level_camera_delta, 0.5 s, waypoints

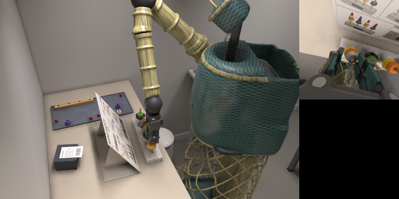R 26 1025 992, 0 100 0, -28 0 96, 41. Base. Camera 2058, 1 61 79, 100 -1 0

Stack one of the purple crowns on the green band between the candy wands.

R499491501500500500509 B500500500
